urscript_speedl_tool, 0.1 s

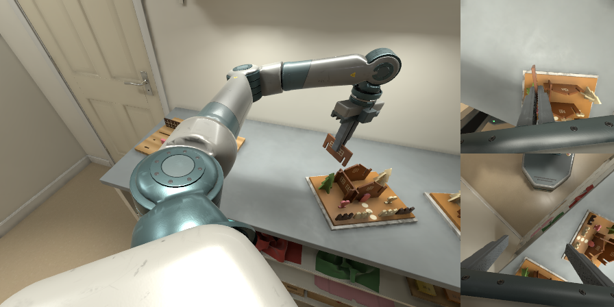R 518 304 87, 0 100 0, -36 0 93, 128. L 363 420 481, -1 100 -1, 95 1 31, 5. Base. Head 69 43. Camera 604, 0 68 73, 100 0 0

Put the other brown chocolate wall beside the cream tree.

speedl(in_tool([0.000, 0.000, 0.000, 0.00, 0.00, 0.00]), a=5) # right
rq_move(0) # right
speedl(in_tool([-0.121, 0.196, -0.026, 0.02, -0.05, 0.31]), a=5) # left
rq_move(255) # left
set_base([0.000, 0.000, 0.00])
set_head([0.00, 0.00])
